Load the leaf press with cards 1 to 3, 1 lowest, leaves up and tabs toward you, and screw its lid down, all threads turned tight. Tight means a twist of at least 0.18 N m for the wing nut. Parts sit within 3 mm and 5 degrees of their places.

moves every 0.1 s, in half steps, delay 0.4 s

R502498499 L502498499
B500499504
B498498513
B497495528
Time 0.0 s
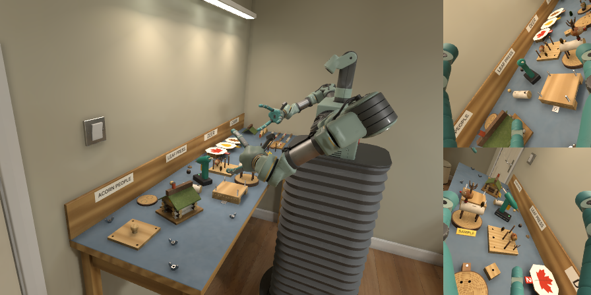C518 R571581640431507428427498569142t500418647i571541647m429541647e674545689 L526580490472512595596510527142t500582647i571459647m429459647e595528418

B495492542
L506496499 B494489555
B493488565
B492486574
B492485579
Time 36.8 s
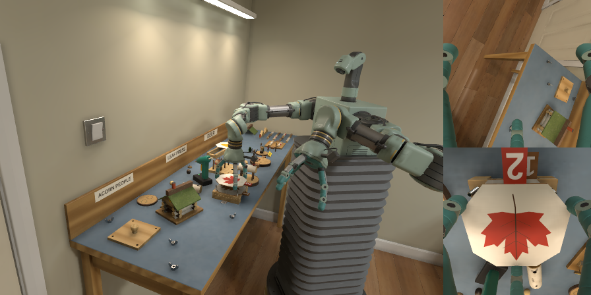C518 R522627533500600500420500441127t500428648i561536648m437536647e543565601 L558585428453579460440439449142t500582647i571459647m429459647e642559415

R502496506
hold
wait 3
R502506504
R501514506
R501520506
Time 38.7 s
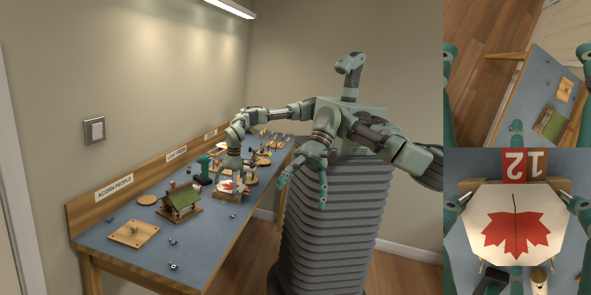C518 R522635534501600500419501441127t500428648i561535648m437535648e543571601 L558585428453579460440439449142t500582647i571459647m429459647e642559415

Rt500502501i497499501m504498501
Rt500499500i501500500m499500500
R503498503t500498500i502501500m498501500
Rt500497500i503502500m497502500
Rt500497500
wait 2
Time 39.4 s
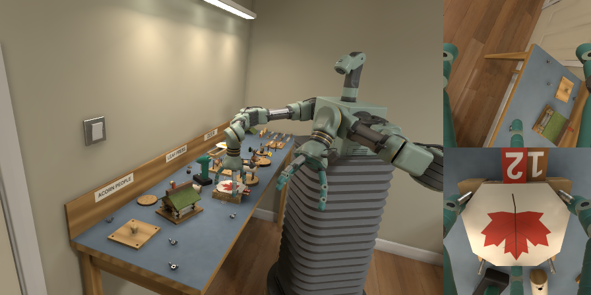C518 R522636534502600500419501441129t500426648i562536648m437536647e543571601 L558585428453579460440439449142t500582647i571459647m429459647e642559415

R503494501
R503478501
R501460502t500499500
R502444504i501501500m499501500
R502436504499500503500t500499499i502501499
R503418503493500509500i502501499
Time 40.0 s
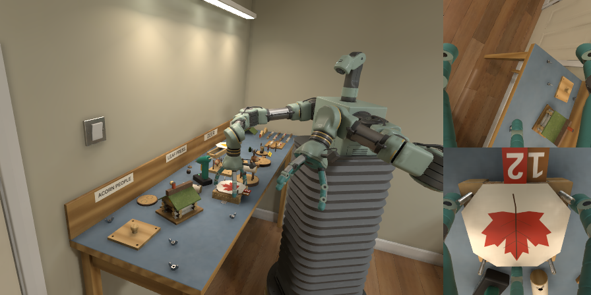C518 R522635534502600500419501441136t500423648i565538648m433538647e543571601 L558585428453579460440439449142t500582647i571459647m429459647e642559415

R503398503488500518500i502501499
R504378505481500528500
R506368508477500532500
R504368524476502536500e502434566
R502376545479502537500e506444580
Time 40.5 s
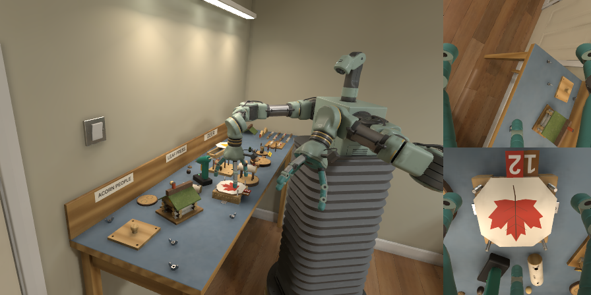C518 R522623534499600498419498441139t500422647i567539647m432539647e542563603 L558585428453579460440439449142t500582647i571459647m429459647e642559415

R497400575485504537500
R494426603491504534500
R492460623497504529500
R490482633502504525500
R491494637506504524500e531516617
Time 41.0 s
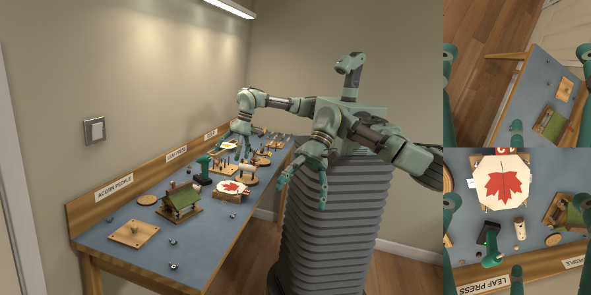C518 R522596538474595483423468444140t500422647i567539647m432539647e542548616 L558585428453579460440439449142t500582647i571459647m429459647e642559415

R489498637507504521500
R491498637507504521500
R489500637508506518500
R488500636510506518500
R488500636512506512500
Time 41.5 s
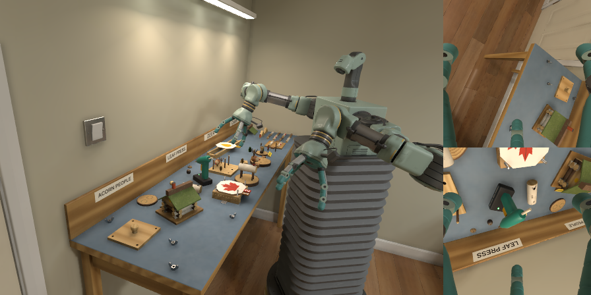C518 R519589564453587483430452447140t500422647i567539647m432539647e547544642 L558585428453579460440439449142t500582647i571459647m429459647e642559415

R488498636514506507500
R488498636517508504500
R491498637520508500500
R497498634520508500500
R504498636520508500500
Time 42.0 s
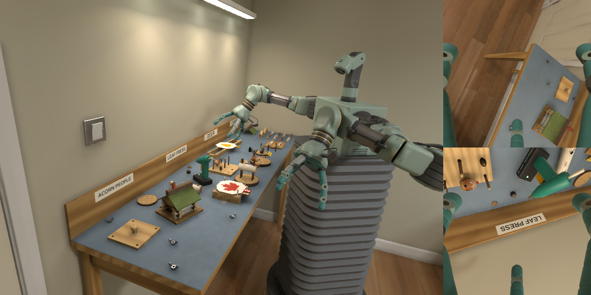C518 R516589593442581490435447446140t500422647i567539647m432539647e559549666 L558585428453579460440439449142t500582647i571459647m429459647e642559415

R507500634518508501500
R512508634517508499500
R512516634515508496500
R512530630513506490500
R509540629509506485500
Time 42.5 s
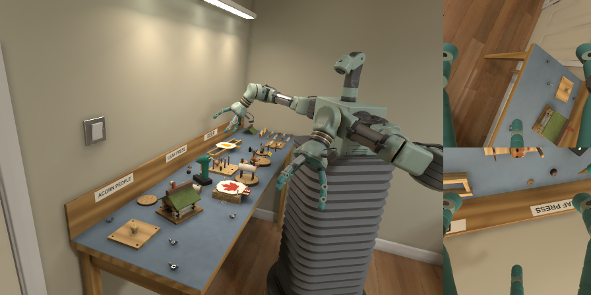C518 R515589626441581506432455443140t500422647i567539647m432539647e577552686 L558585428453579460440439449142t500582647i571459647m429459647e642559415

R510548624507504482500
R510552624505504481500
R509552622505504481500
R510554624505506481500
R509554622506506478500
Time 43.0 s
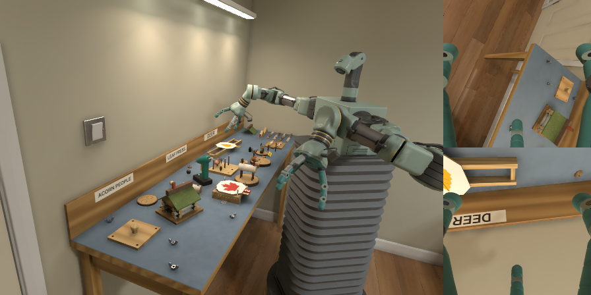C518 R516595651447583515427464442140t500422647i567539647m432539647e591556695 L558585428453579460440439449142t500582647i571459647m429459647e642559415

R508556621503504477500
R507556608496502471500
R506556591489502465500
R502548560482502462500
R499542533479502461500
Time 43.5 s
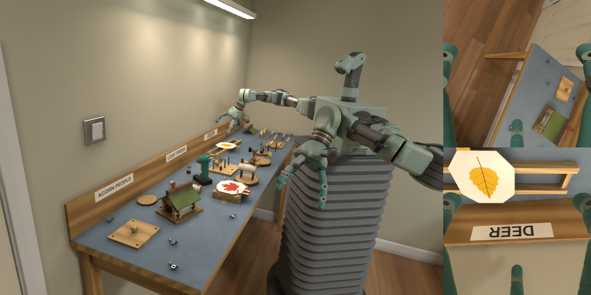C518 R518607678461590519420478444140t500422647i567539647m432539647e603559700 L558585428453579460440439449142t500582647i571459647m429459647e642559415

R498534512478500464500
R500534504480500467500
R503538501483500477500
R503542501490500487500
R502532499
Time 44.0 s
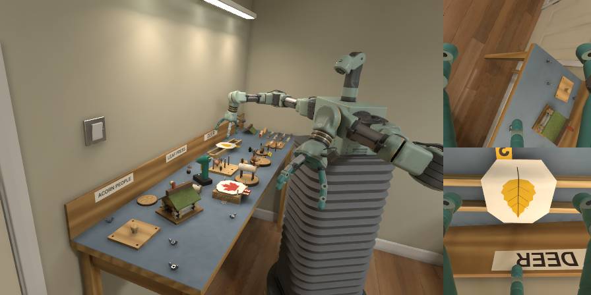C518 R519619694486599509416493446140t500422647i567539647m432539647e599560699 L558585428453579460440439449142t500582647i571459647m429459647e642559415

R502516499
hold
hold
hold
hold
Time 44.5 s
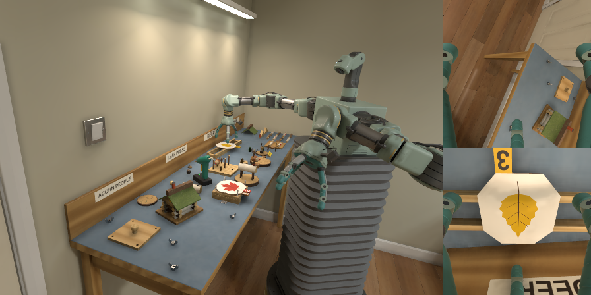C518 R520627694500600500416500446140t500422647i567539647m432539647e591563695 L558585428453579460440439449142t500582647i571459647m429459647e642559415

hold
hold
R503496497
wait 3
R502508499
R504520498500502500500
R504530498
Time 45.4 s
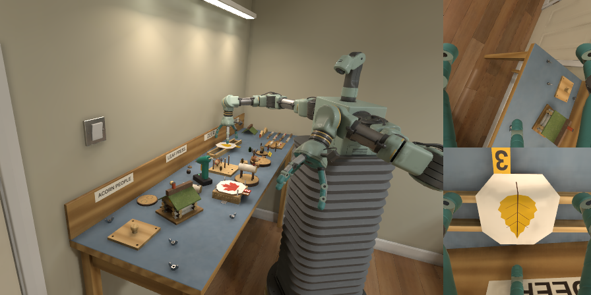C518 R520627693500600500416500446140t500422647i567539647m432539647e590563695 L558585428453579460440439449142t500582647i571459647m429459647e642559415

R504532498
R504530498
R504530498
R504528498
R504526498
R504516498
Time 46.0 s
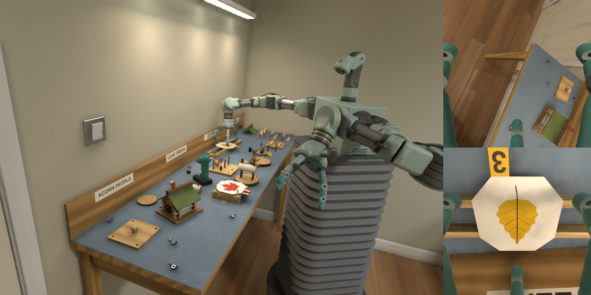C518 R520632693500600500415500447140t500422647i567539647m432539647e590564695 L558585428453579460440439449142t500582647i571459647m429459647e642559415

R502506499
hold
hold
hold
Rt500508500i493496500m506497500
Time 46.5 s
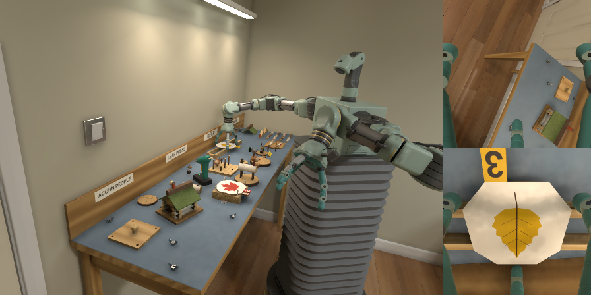C518 R520638693500600500415500447140t500422647i567539647m432539647e590566694 L558585428453579460440439449142t500582647i571459647m429459647e642559415

Rt500512500i490494500m509495500
Rm509495500
Rt500499501i499499501m501499501
Rt500503502i493496503m508495503
Rt500508503i486492504m514492504
R502490499499502498500t500510502i485492503m515492503
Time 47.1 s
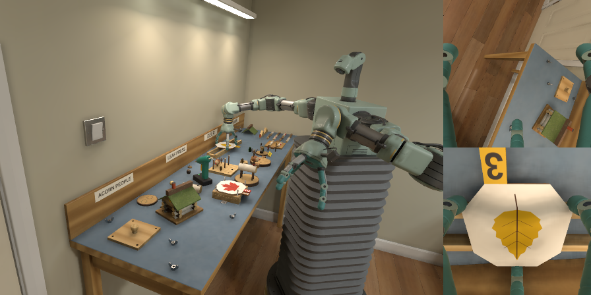C518 R520638693500600500415500447128t500429647i562536646m437537647e590566694 L558585428453579460440439449142t500582647i571459647m429459647e642559415

R502478499
R504462498i487494502
R508446499m514492503e509480505
R515436496e515474509
R522428491
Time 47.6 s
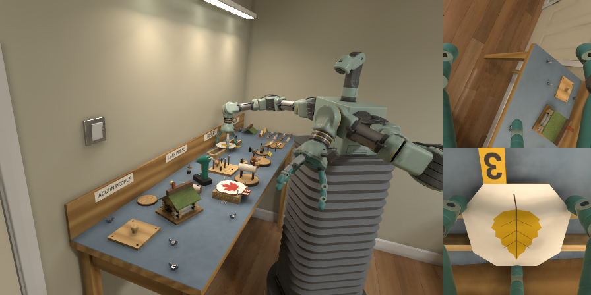C518 R520638693500600500415500447126t500428648i561535648m437536648e590566694 L558585428453579460440439449142t500582647i571459647m429459647e642559415

R526432489
R522442491
R517462493
R509478496
hold
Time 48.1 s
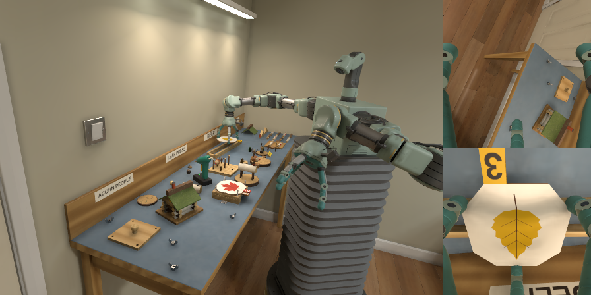C518 R522626692500600500415500448126t500428648i561535648m437536648e592562696 L558585428453579460440439449142t500582647i571459647m429459647e642559415

hold
hold
hold
B501504496
Ri486495502 B502512489
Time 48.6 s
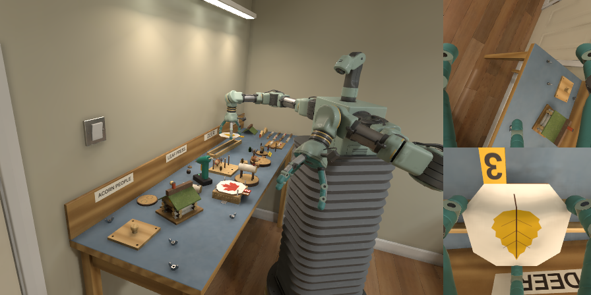C518 R525620691501600500415500448126t500428648i561535648m437536648e595560697 L558585428453579460440439449142t500582647i571459647m429459647e642559415

B503522479
B505531470
B507539462
B509546454
B510553447
B512559441
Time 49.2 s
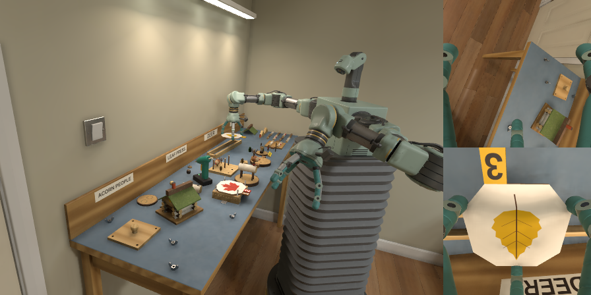C518 R530621691501600499413500451126t500428648i561536648m437536648e599560694 L553584427452579461438438452142t500582647i571459647m429459647e638559412

B513565436
B514569431
B515572428
B516574426
B516575426
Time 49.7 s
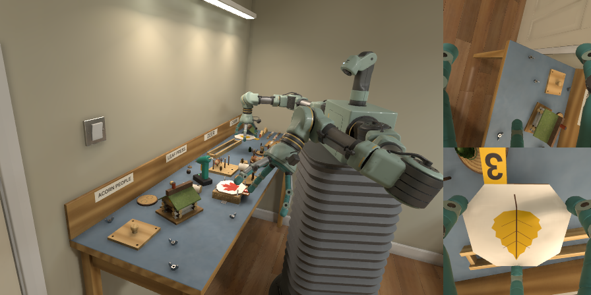C518 R552620684501600499406500467126t500428648i561536648m437536648e619560677 L529585420446579471430438463142t500582647i571459647m429459647e612559392

B516574426
B516573427
B515570430
B514567433
B512562438
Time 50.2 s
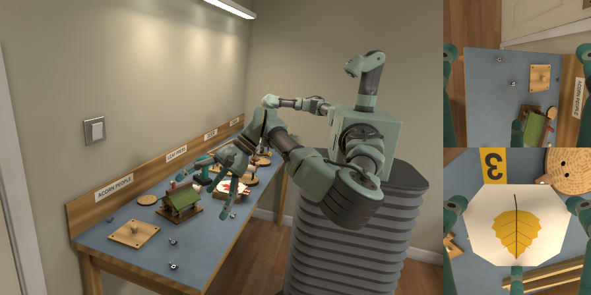C518 R582620667500600500400500492126t500428648i561536648m437536648e644560645 L493585418440579485423439481142t500582647i571459647m429459647e567559371

B511557444
B509550451
B508542458
B506534465
B505526474
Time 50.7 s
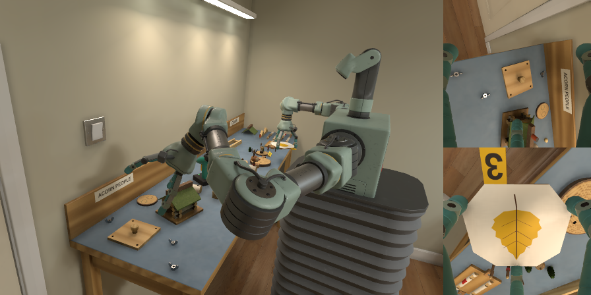C518 R604620646501600500401501515126t500428648i561536648m437536648e661560610 L460585424439579499421439500142t500582647i571459647m429459647e520559361

Rt499509501i487493502m515492503 B503517483
hold
hold
hold
hold
